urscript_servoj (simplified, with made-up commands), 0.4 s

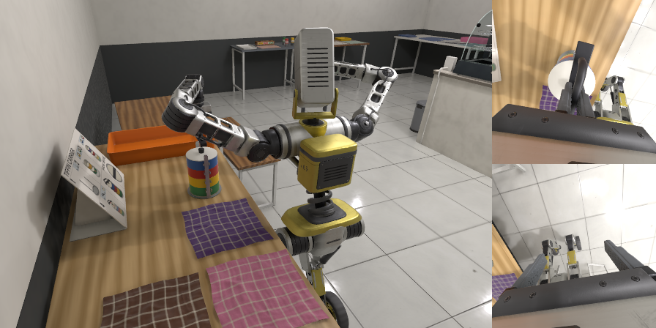R joints 138 51 -108 114 -56 97 -120, 346 -206 272, 0 0 -100, 0 -100 0, 110. L joints 11 120 7 116 125 -93 26, 305 368 259, 0 0 -100, 1 -100 0, 11. Torso joints 334. Base. Camera -877 616 760, 82 -32 -48, -36 -93 0
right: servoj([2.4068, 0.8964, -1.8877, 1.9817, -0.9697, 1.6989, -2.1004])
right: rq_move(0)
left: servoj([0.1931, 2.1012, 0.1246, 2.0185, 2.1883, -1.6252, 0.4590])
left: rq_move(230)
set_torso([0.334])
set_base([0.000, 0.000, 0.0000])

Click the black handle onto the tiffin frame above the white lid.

right: servoj([2.4057, 0.8956, -1.8882, 1.9801, -0.9699, 1.6990, -2.1015])
left: servoj([0.1898, 2.1023, 0.1263, 2.0168, 2.1890, -1.6249, 0.4583])
left: rq_move(255)
set_base([-0.031, 0.000, -0.0001])
